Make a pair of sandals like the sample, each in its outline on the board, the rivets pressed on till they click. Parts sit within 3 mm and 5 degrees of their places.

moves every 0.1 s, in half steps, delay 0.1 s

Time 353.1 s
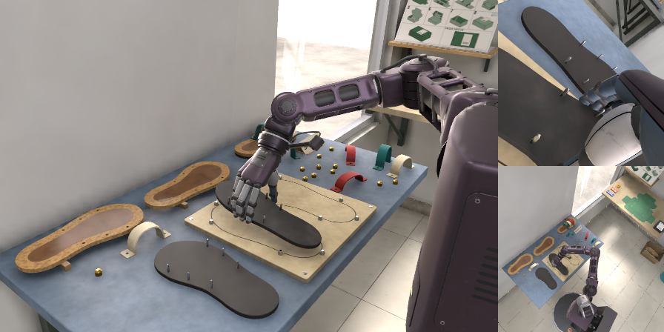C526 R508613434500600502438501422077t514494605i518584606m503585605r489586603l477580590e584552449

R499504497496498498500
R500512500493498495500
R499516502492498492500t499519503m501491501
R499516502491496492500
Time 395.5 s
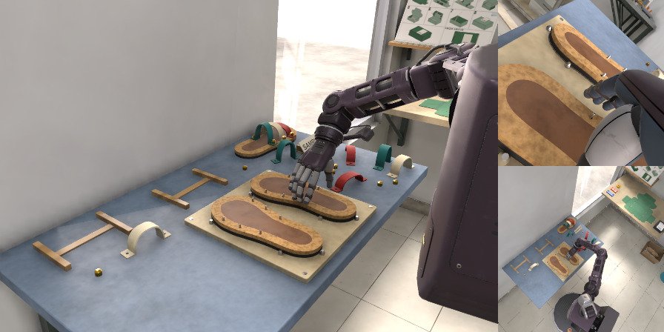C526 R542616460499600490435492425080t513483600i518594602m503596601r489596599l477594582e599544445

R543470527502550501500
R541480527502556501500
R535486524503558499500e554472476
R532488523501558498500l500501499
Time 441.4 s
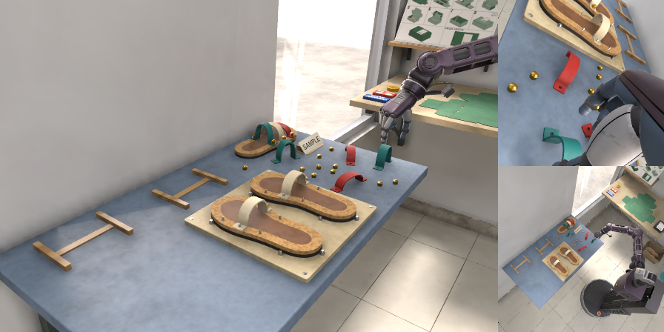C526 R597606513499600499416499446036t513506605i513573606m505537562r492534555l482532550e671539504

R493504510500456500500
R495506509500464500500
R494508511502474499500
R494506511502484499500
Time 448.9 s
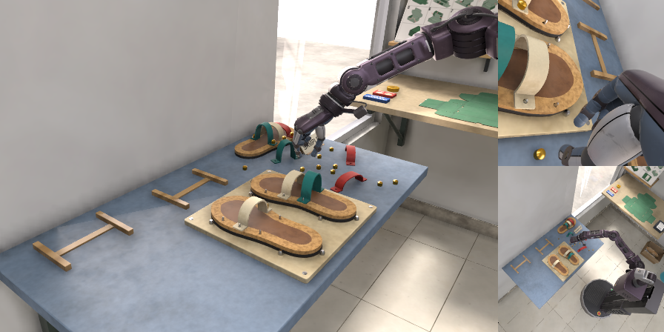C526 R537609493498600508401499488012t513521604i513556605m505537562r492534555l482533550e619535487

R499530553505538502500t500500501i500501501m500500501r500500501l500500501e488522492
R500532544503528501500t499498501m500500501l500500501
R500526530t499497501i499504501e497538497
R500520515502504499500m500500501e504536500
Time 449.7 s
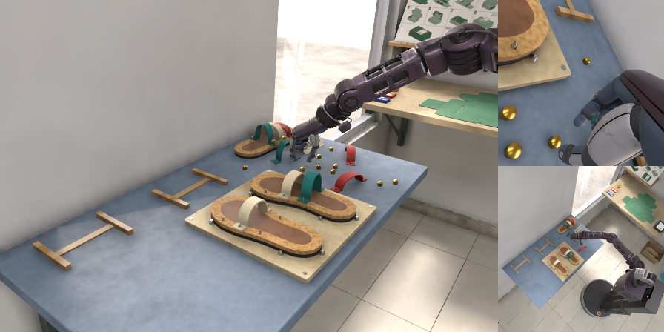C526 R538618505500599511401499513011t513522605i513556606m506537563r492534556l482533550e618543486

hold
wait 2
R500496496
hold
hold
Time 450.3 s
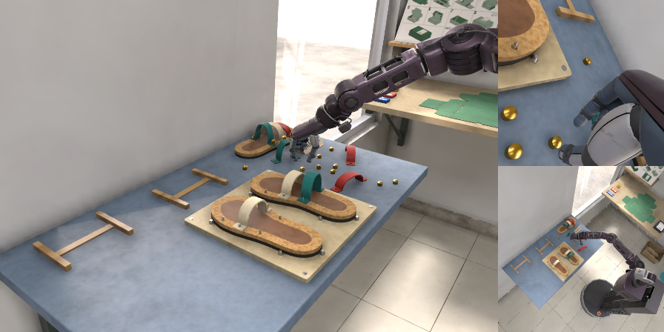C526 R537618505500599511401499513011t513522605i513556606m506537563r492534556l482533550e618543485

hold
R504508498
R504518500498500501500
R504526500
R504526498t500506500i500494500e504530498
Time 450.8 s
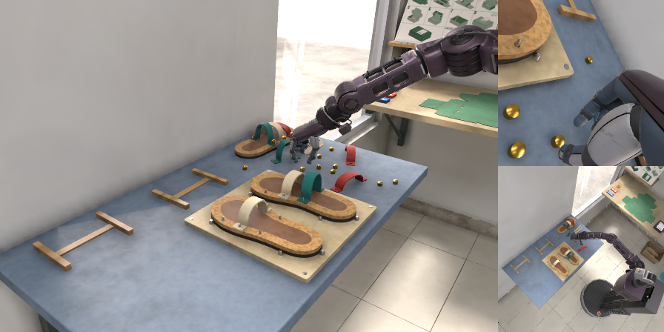C526 R538620505500599510401499513011t513522605i513556606m506537563r492534556l482533550e618546485

R503522497
R502512499501502502500i501493500
R499504498t500505500i501493500
Rt500505500i501493500
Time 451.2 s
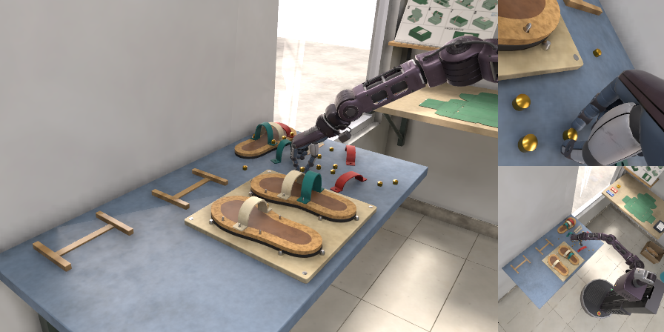C526 R538624505499599510401498514004t512527605i513550606m506537563r492534556l482533550e618549485

Rt500503499i500496499
R501504497t501506498i501495497m500500498r500500498l500500498
Rm500500497
Rt501506498i501496498r500500497
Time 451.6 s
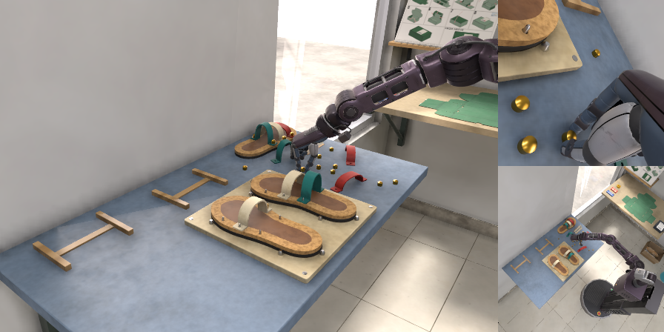C526 R538624505499599510401498514003t512527605i513547606m506537562r492534555l482533549e618549485

Rm500500497l500500498
R500494496
R499478492m500500498r500501498l500501498e506486508
R492454477500504500500e505472511
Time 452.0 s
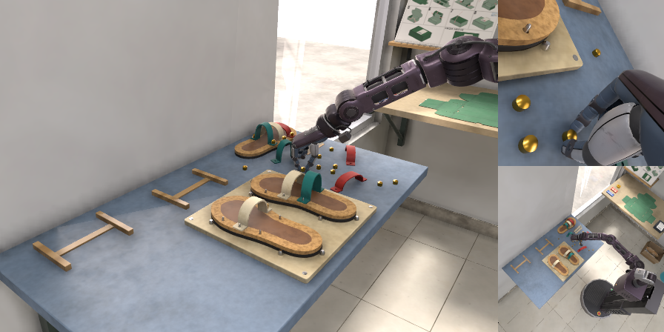C526 R538624505500599510401498514002t512527604i514548606m506537558r492534552l482533547e619548485

R486432454500514500500e501454508
R476426427500522500500e486440493
R467430407500528500500e468440473
R462442396500532500500e454450457
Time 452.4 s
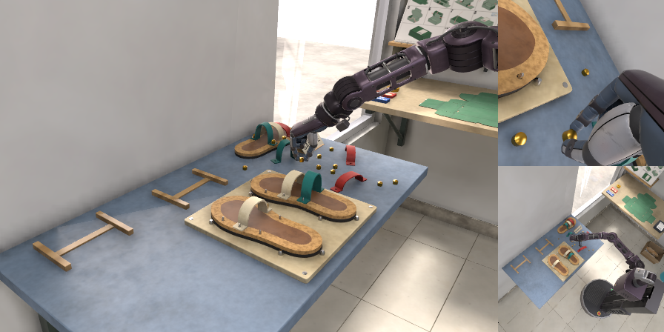C526 R534611495501599510403498525002t512527604i514548606m506537558r492535551l482534546e616537484

R461452388500532500500
R460472386500532500500
R460492386500532500500e440514424
R464518400500528500500e446534423
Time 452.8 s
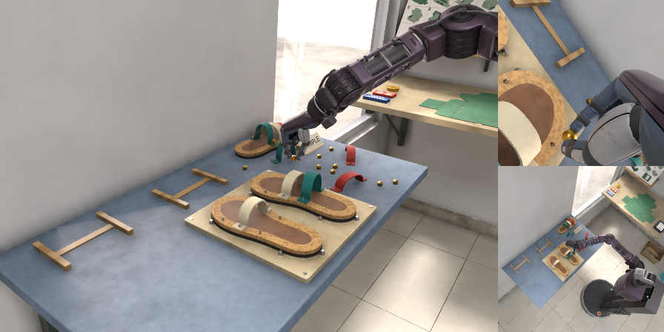C526 R527603475503599510410498543002t512527604i514548606m506537558r492535551l482534546e608533475

R475542426500520500500
R486550454500512500500
R495542478
R499528492
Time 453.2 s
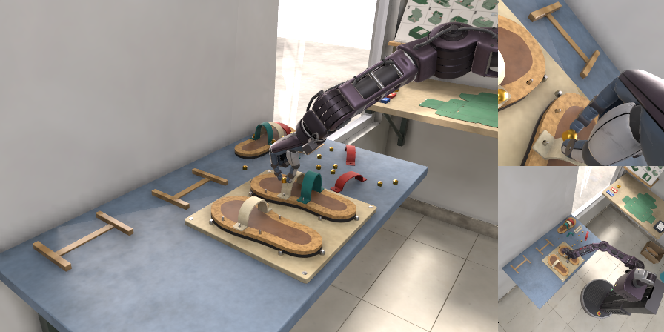C526 R521611459505599509418498557002t512527604i514548606m506537558r492535551l482534546e599542460

hold
hold
hold
hold
R504500500
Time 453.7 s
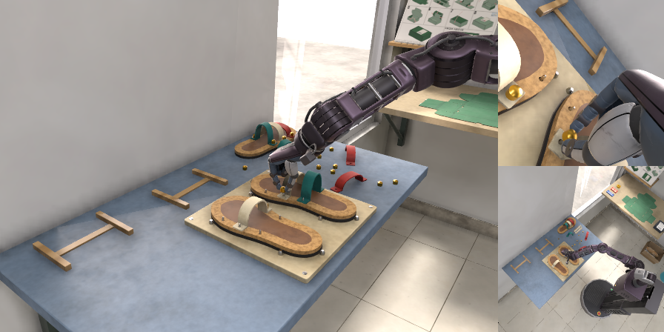C526 R521613458504599509418498557002t512527604i514548606m506537558r492535551l482534546e598543460

R505502502502498499500t502505499
R504504500
R504506498
R501506497
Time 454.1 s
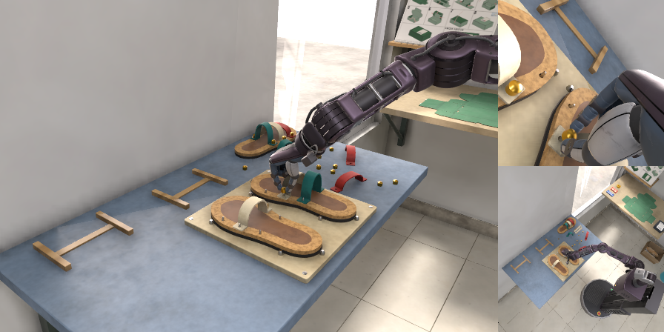C526 R522614459505599510417498556002t513527604i514548606m506537558r492535551l482534546e599543460

R501506497
R501508497
R501508497
hold
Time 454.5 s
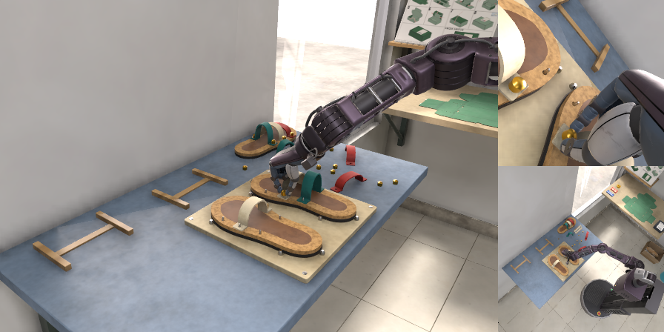C526 R522616459505599510417498556002t513527605i514548606m506537558r492535551l482534546e599545460

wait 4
R502502499
hold
hold
hold
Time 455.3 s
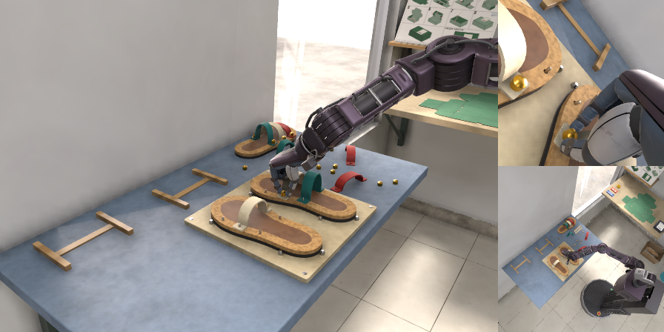C526 R522616459505599510417498556002t514527605i514548606m506537558r492535551l482534546e599545460

Rt500502499i500497499
Rt499500500i500500501
Rt500498500i500502500
Rt500496500i500504499
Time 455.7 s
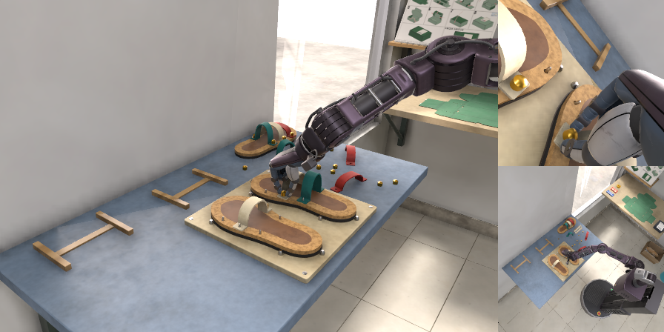C526 R522617459505599510417498556004t513526605i513550607m506537558r492535551l482534546e599545460

Ri500503499
hold
Rt501501500
hold
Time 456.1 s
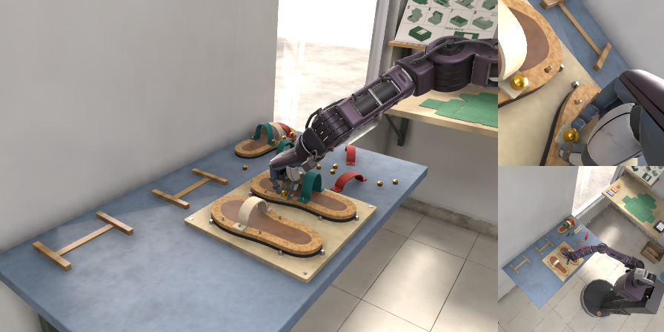C526 R522617459505599510417498556008t513523604i513552606m506537558r492535551l482534546e599545460

R501492497495500504500t500502500i500502500m500500501r500500501l500500501
R502482499485500511500m500500502r500500502l500499502
R504478500483500512500t499505500i500493499m500500505r500499504l501499504
hold
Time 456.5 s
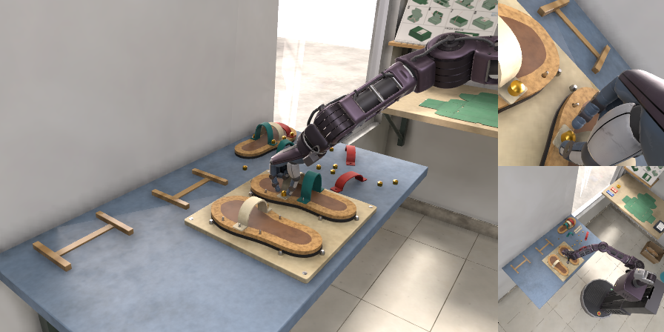C526 R522614459499600502417498556005t513526604i513552606m506537560r492534553l482533548e601543465

Rt499505500
Rt500504500i501495500
Rt500504500
Rt500505500i501496500
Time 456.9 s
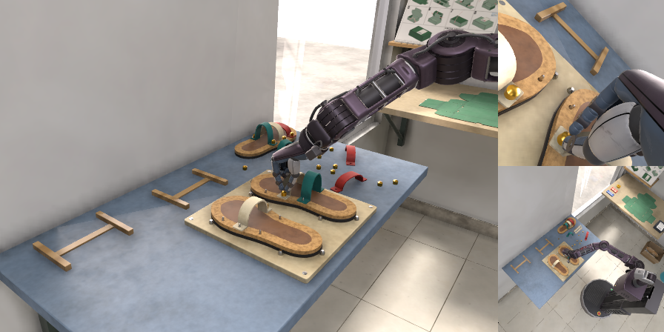C526 R522614459499600501418498556000t513532605i514545606m506537563r492534555l483533550e601543465

R501502497t500505500
R501506497t500504498i500495498
R501512497t502516494i503483493m500500498r500500499l500500498
R501520497t504528486i506472484m500500497r500500497
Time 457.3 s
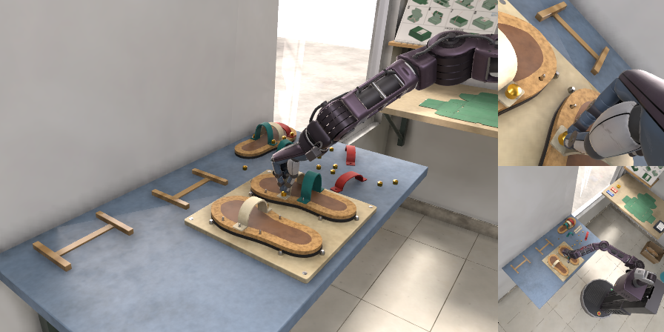C526 R522614459498600502418498556000t512534604i514541605m506537562r492534555l483533550e601544465

R501526497t503526488i505476487l500500498
R501534497t505533481i507469479m500500497r500500498l500500498
R502536499t505527486i506474484r500500498l500500498
R501536497t504522490i504479489m500500497r500500498l500500498
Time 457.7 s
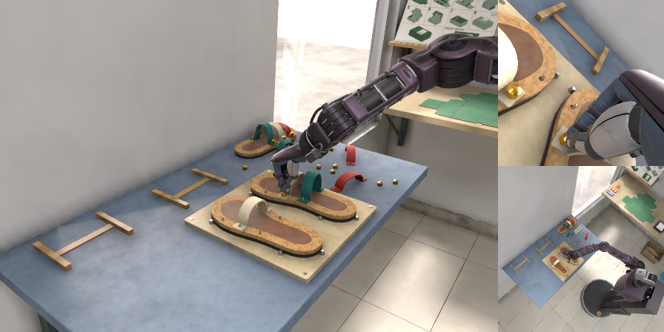C526 R522615459497600502418496557000t511535604i514541605m506537558r492534552l482533547e601545464

R501536497498500496500t503516494i503484493
Rt503511497i502490496r499501499l500501499
Rt502509497i501492497m500500501r499501500l500501500
R501532497i501492497r500501501l500500501
R501514497m500500502
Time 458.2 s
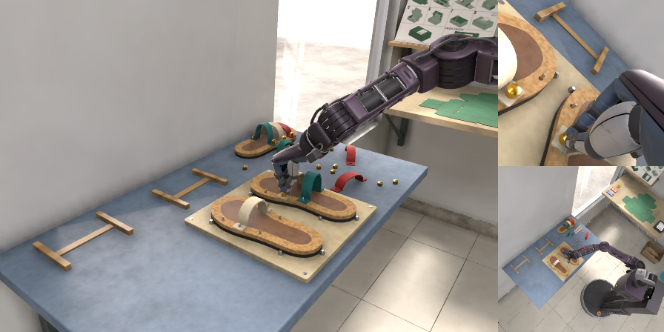C526 R522615459497600501418497557000t511534605i514541605m506537557r492534550l482534546e601545464

R504494498t502507498i501494498m500500501r500500501
R504474500t500502499i500498499m500500499r499500500
R510454502t500494500i499506501m500500501r500499501l500500501
R533436509t501486500i498518502m500500502r500500502
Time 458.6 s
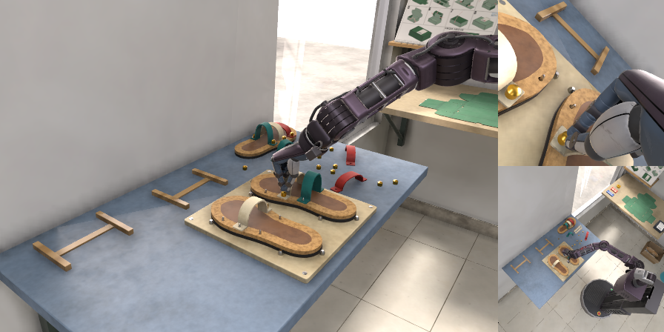C526 R522612459499600501418498557000t511532605i514541605m506537558r491534551l482533547e602541467

R558434522500502500500t502490500i498518502m500500504r500499502l500500501
R587454538i498514500r500500502l500500501e559442574
R606480547500504500500r500500502l500500501e575458580
R616504549i500501498l500500501e583482579
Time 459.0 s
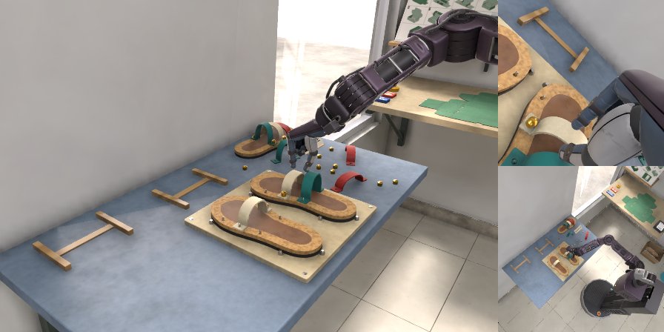C526 R532601464498600501418498557011t512522605i512556608m506537561r492533554l482533548e610533477

R616520549499504498500e590498574
R616532549r500500501l501500501e590508565
R615540547501504497500e591516556
R610544545e592520549
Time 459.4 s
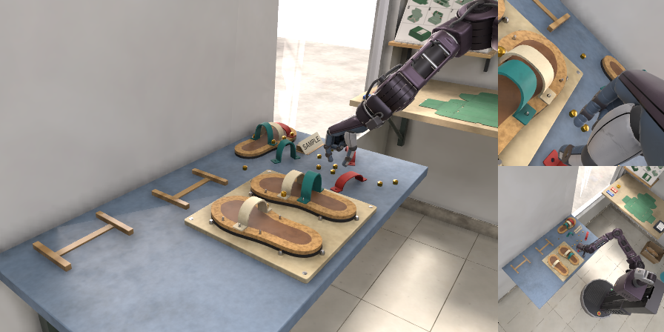C526 R556604474498600501420498559012t513521605i512557606m506537562r492534555l482533549e628531493

R602546542500502500500e593532542
R588544535500502500500
R571538527e573532522
R549528517
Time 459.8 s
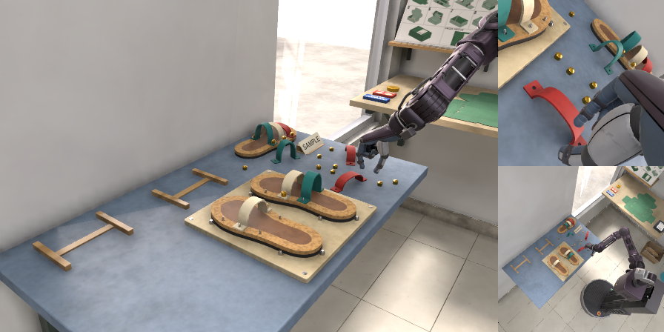C526 R579615484498600501421498561012t513521605i512557606m506537562r492534556l482533549e649539502

R529518511
R513510505
hold
hold
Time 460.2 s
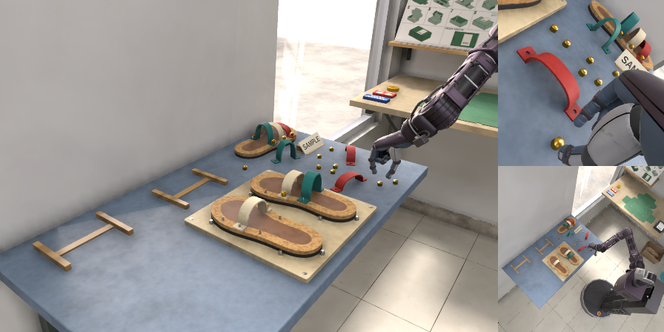C526 R584618487498600501421498561012t513521605i512557606m506537562r492534556l482533549e654540503

hold
hold
hold
R499498498
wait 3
R501508497
R501518497
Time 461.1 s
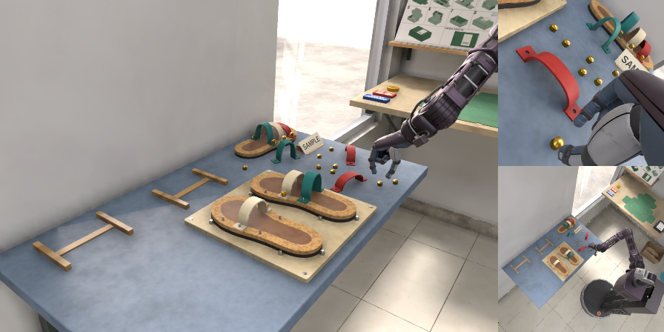C526 R584619487498600501421498561012t513521605i512557606m506537562r492534556l482533549e653541503

R501524497
R501526497t500506500i501493500
R501520497
R499514498t500506500i501492500
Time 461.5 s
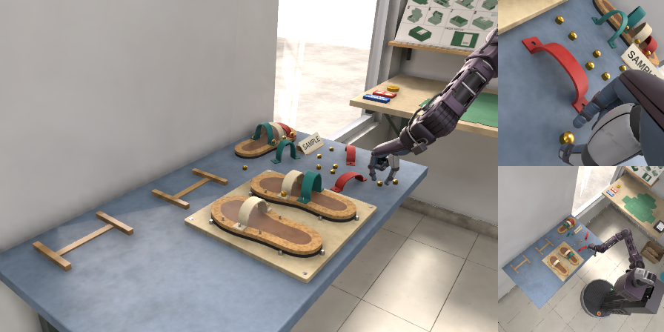C526 R584624487499600502421498561006t513525605i513552606m506537562r492534556l482533549e652544502

R499506498t500505500i501493500
Rt500505500i501493499
Rt501504499i501494498r500500499
Rt501505498i501494497m500500498r500500498l500500499
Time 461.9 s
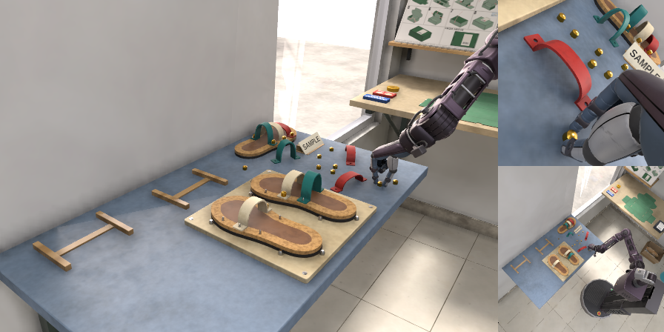C526 R584624487498600502421498561002t512527605i514548606m506537562r492534555l482533549e652544502

Rm500500497r500500497l500500498
hold
Rm500500498r500500498l500500498
R497492497
R491476495
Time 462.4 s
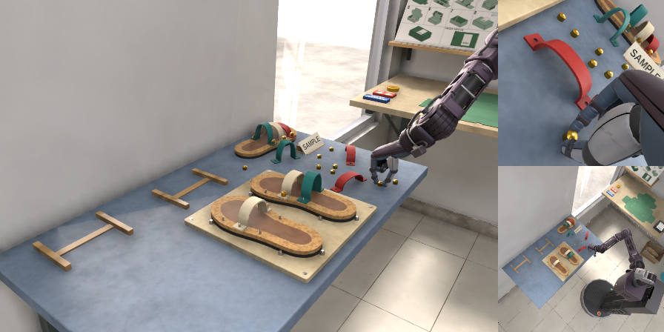C526 R584624487498600501421498561003t513527605i514548605m506537559r492534552l482533547e652544502

R470458492
R436448485500500500500i500495499m500500499r500501499e449468488
R405454479e420468477
R382466476
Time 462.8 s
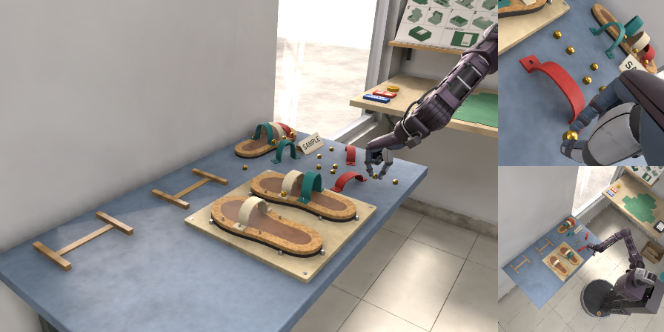C526 R575616485498600501421498561003t513527605i513548606m506537558r492534551l482533547e643538500

R375480475
R374488473500500500500
R387496474
R404502477e424510442
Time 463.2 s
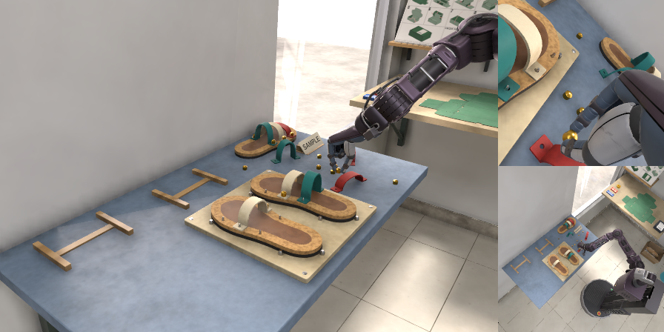C526 R550612480499600501421499561003t513527605i513548606m506537557r492534551l482533546e622539489

R427504484
R451504489
R475506494
R490500498
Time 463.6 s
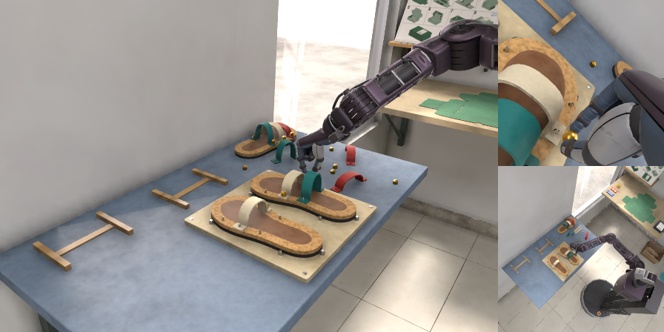C526 R536613477499600501421499561003t513527605i513548606m506537557r492534551l482533546e614541481

hold
hold
R501500497
hold
hold
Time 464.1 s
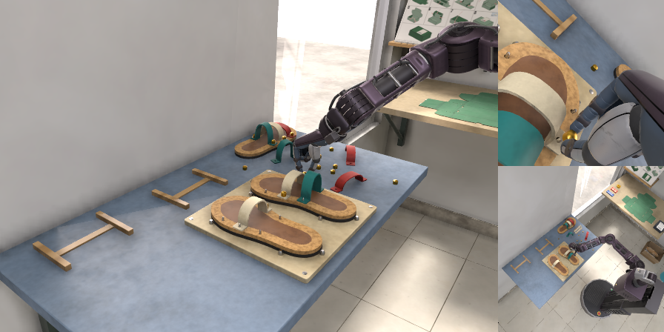C526 R535613477499600501421499561003t513527605i513548606m506537557r492534551l482533546e613541481

R500500496
R499500494
R499502494
R499504494
R500508496
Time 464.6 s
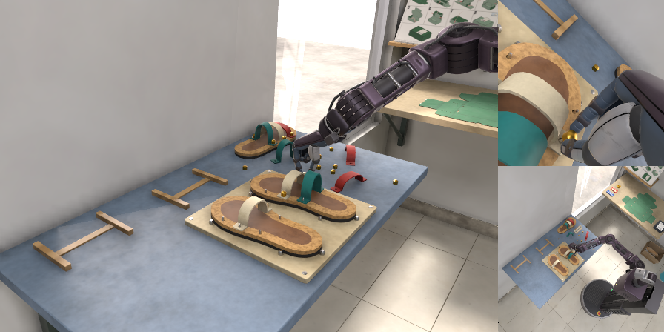C526 R535614477499600501421499561003t513527605i513548606m506537557r492534551l482533546e613542481

R501508497
R502508499
R501506497
R501506497
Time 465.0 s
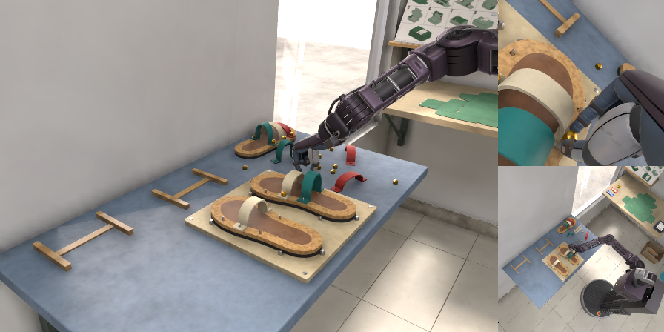C526 R535616476499600501421499561003t513527605i513548606m506537557r492534551l482533546e613543480

hold
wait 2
Rt500503499i501497499
Rt499500500i500501500
Rt500498500i500502500
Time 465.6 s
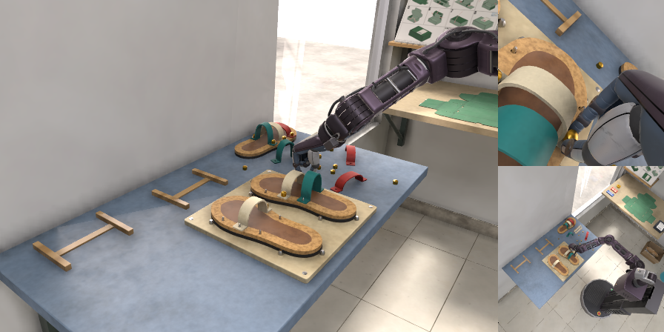C526 R535616476499600501421499561003t513527605i513548606m506537557r492534551l482533546e613543480

Rt500496500i499504500
hold
Rt500499500
Rt500501500
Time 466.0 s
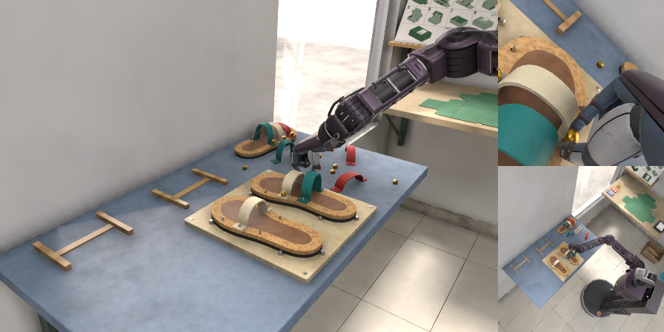C526 R535617476499600501421499561008t512523605i513552606m506537557r492534551l482533546e613544480

hold
R501492497i500502500m500500502r500500502l500500501
R501482497t500501500r500499502
R503478497t500506500i501493500m499500505r500499504l500499503
hold
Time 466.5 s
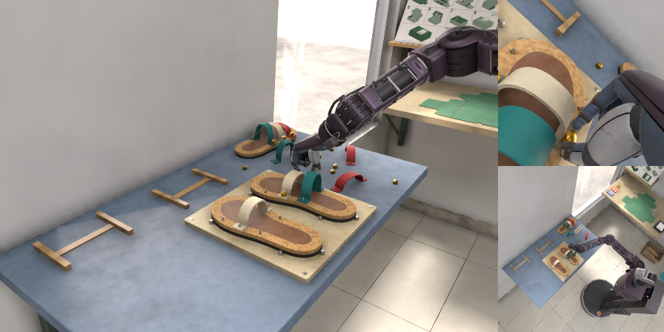C526 R535615476499600501421498561007t513525605i513553606m506537559r492534553l482533547e613542481

Rt500505500i501491499
Rt500505500i501493499
R498502496t500505500
R499506498t500505500
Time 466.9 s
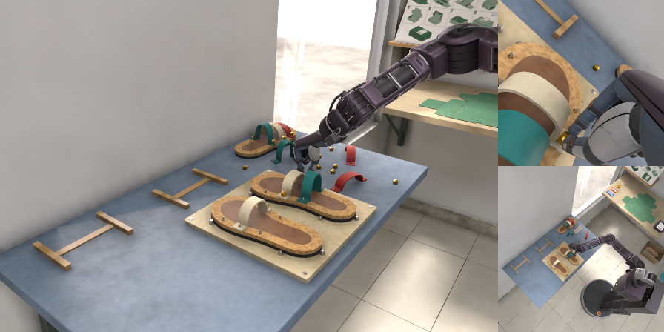C526 R535614476499600501421499561000t513532605i514544606m505537563r492533555l482532550e613542481

R501512497t500504499i500496499
R501520497t501509497i501491497m500500498r500501499
R501528497r500501498l501501499
R501534497t501508497m500500498
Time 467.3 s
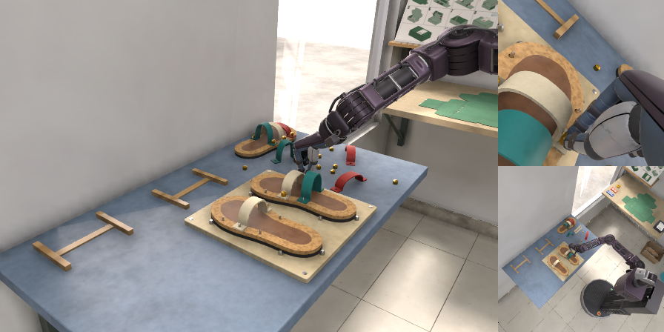C526 R535615476498600501421498561000t512533605i514542605m505537562r492534555l482532550e613543481

R501536497m500500498l500501498
hold
hold
R503514497
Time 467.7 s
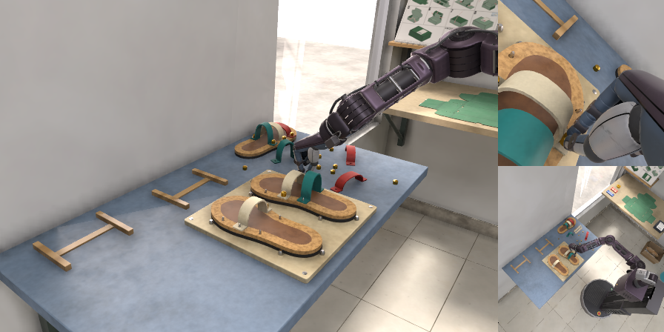C526 R535615476497600502421497561000t512532605i514541605m505537559r492534553l482534548e613544480

R505496498t501507498i501495498r500500499e505486506
R516492502t500502499i500498499r500500499e510482513
R535492504502498499500t500497500i500502501r500500501
R563494509507490497500t500486500i498515500m500500502l500500501
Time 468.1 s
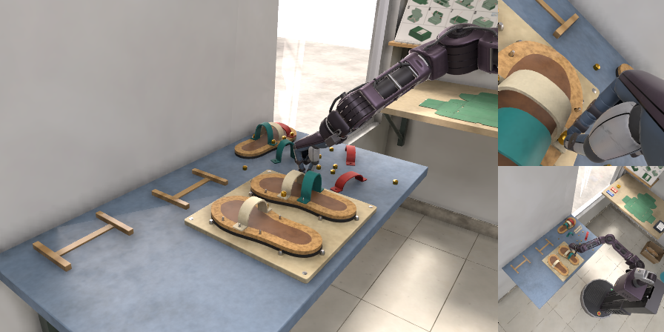C526 R537614477499600501421498561000t512533604i514542605m505537559r492534553l482534547e615541483

R584496513512480492500t500490500i498515500r500500502l500499502
R602498518517472488500i499511500
R614500519522466486500m500500501e576474552
R620502519525462487500t501500500e590490550
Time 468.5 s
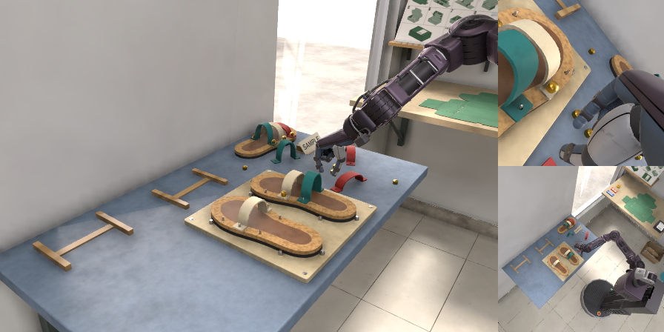C526 R555614481503599511412498548011t512522604i513556605m505537561r492534555l482533549e629537494

R622506518526462489500l501500501e600506547
R618508519525464491500e608516541
R611510518523468492500e611522534
R596512514517476494500e605526523
